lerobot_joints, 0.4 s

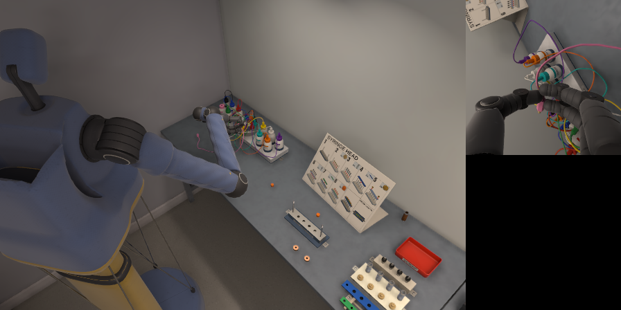R joints 24 32 -28 102 -49 -111 -31, 792 -428 203, 36 -72 -59, 3 64 -77, 0, tips 0 -12 161, 15 2 159, -15 11 161. Torso joints 926. Base. Camera -585 -845 1402, 67 24 -70, 23 -97 -10
{"j1.pos": 23.6, "j2.pos": 31.8, "j3.pos": -28.3, "j4.pos": 101.9, "j5.pos": -49.0, "j6.pos": -111.0, "j7.pos": -31.2, "grip.pos": 0, "thumb_x.pos": 0.0, "thumb_y.pos": -12.4, "thumb_z.pos": 161.1, "index_x.pos": 15.2, "index_y.pos": 2.1, "index_z.pos": 158.6, "middle_x.pos": -15.2, "middle_y.pos": 11.5, "middle_z.pos": 161.0, "t1.pos": 925.8, "forward.pos": 0.0, "left.pos": 0.0, "turn_left.pos": 0.0}

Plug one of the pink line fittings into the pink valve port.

{"j1.pos": 31.5, "j2.pos": 33.5, "j3.pos": -41.1, "j4.pos": 96.1, "j5.pos": -61.3, "j6.pos": -111.3, "j7.pos": -41.0, "grip.pos": 0, "thumb_x.pos": 0.0, "thumb_y.pos": 11.7, "thumb_z.pos": 141.2, "index_x.pos": 15.2, "index_y.pos": -11.9, "index_z.pos": 148.6, "middle_x.pos": -15.2, "middle_y.pos": -10.6, "middle_z.pos": 148.8, "t1.pos": 925.8, "forward.pos": 0.0, "left.pos": 0.0, "turn_left.pos": 0.0}
